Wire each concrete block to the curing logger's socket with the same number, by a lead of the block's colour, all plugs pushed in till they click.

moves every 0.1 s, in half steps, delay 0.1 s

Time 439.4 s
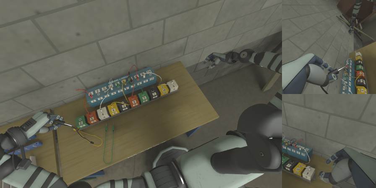C563 R588682389445582485474500597016t512519604i513559605m505536562r492534556e633606314 L416633289526592528456537418003t514472605i513450605m506462552r491464547e445636229

hold
hold
hold
hold
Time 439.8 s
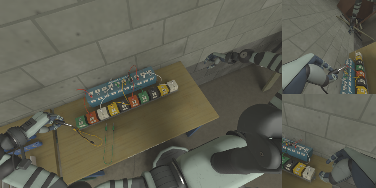C563 R588682389445582485474500597016t512519604i513559605m505536562r492534556e633606314 L416633289526592528456537418003t514472605i513450605m506462552r491464547e445636229

hold
hold
hold
L509498499
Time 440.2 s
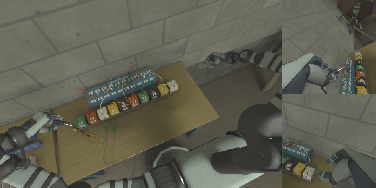C563 R588682389445582485474500597016t512519604i513559605m505536562r492534556e633606314 L416633289526592528456537418003t514472605i513450605m506462552r491464547e445636229

L531498508
L558498517e506492485
L585496524500504500500e510482491
L603498529499508497500t500488497i502512496e515470500
